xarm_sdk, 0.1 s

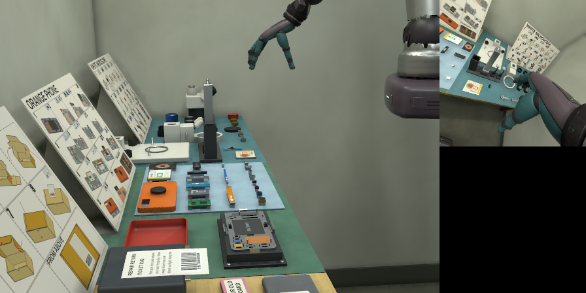R 471 -91 249, 0 0 -100, 100 0 0, 96, tips 15 -12 123, 21 106 124, 4 106 125, -13 107 122, -28 104 102. Base. Camera 285 1426 406, 22 -94 -25, -98 -22 -2
arm.set_servo_cartesian([471.4, -91.3, 249.3, -179.9, 0.0, 90.0])
arm.set_gripper_position(850)
arm.move_thumb(14.9, -12.0, 123.1)
arm.move_index(21.1, 105.6, 124.3)
arm.move_middle(3.9, 106.3, 125.3)
arm.move_ring(-12.6, 106.7, 121.6)
arm.move_little(-28.2, 104.3, 102.2)
base.move(0.0, 0.0, 0.0)

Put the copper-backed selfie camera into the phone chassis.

arm.set_servo_cartesian([471.2, -91.1, 248.9, -179.9, 0.0, 90.0])
